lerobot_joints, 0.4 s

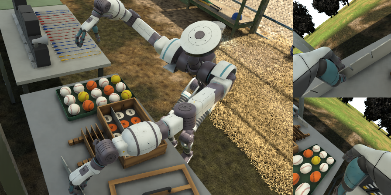R joints 95 104 -25 112 -84 83 -157, 534 -594 342, 0 0 -100, 99 -15 0, 119, tips 21 -14 152, 30 130 154, 6 130 155. L joints 131 5 -104 27 97 -46 10, 1135 51 58, 8 -1 -100, -97 23 -8, 0, tips 22 -47 153, 33 -67 154, 9 -66 154. Torso joints 260. Base. Camera 1471 595 1170, -62 -44 -65, -65 75 11
{"right_j1.pos": 95.1, "right_j2.pos": 103.9, "right_j3.pos": -25.0, "right_j4.pos": 111.5, "right_j5.pos": -84.1, "right_j6.pos": 83.4, "right_j7.pos": -157.0, "right_grip.pos": 100, "right_thumb_x.pos": 21.4, "right_thumb_y.pos": -13.6, "right_thumb_z.pos": 151.9, "right_index_x.pos": 29.9, "right_index_y.pos": 129.6, "right_index_z.pos": 153.6, "right_middle_x.pos": 5.8, "right_middle_y.pos": 130.3, "right_middle_z.pos": 154.5, "left_j1.pos": 130.5, "left_j2.pos": 5.4, "left_j3.pos": -104.0, "left_j4.pos": 26.5, "left_j5.pos": 96.6, "left_j6.pos": -45.7, "left_j7.pos": 10.0, "left_grip.pos": 0, "left_thumb_x.pos": 21.5, "left_thumb_y.pos": -47.4, "left_thumb_z.pos": 152.9, "left_index_x.pos": 32.9, "left_index_y.pos": -67.0, "left_index_z.pos": 154.2, "left_middle_x.pos": 9.2, "left_middle_y.pos": -66.4, "left_middle_z.pos": 154.1, "t1.pos": 259.5, "forward.pos": 0.0, "left.pos": 0.0, "turn_left.pos": 0.0}

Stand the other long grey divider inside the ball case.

{"right_j1.pos": 95.1, "right_j2.pos": 103.9, "right_j3.pos": -25.0, "right_j4.pos": 111.7, "right_j5.pos": -84.1, "right_j6.pos": 83.5, "right_j7.pos": -156.9, "right_grip.pos": 100, "right_thumb_x.pos": 21.2, "right_thumb_y.pos": -13.5, "right_thumb_z.pos": 151.9, "right_index_x.pos": 30.0, "right_index_y.pos": 129.5, "right_index_z.pos": 153.6, "right_middle_x.pos": 5.7, "right_middle_y.pos": 130.2, "right_middle_z.pos": 154.5, "left_j1.pos": 136.3, "left_j2.pos": 7.9, "left_j3.pos": -102.6, "left_j4.pos": 32.3, "left_j5.pos": 95.3, "left_j6.pos": -51.3, "left_j7.pos": 13.3, "left_grip.pos": 0, "left_thumb_x.pos": 22.7, "left_thumb_y.pos": -62.8, "left_thumb_z.pos": 147.8, "left_index_x.pos": 31.5, "left_index_y.pos": -59.4, "left_index_z.pos": 151.4, "left_middle_x.pos": 8.3, "left_middle_y.pos": -58.3, "left_middle_z.pos": 150.2, "t1.pos": 259.6, "forward.pos": 0.0, "left.pos": 0.0, "turn_left.pos": 0.0}
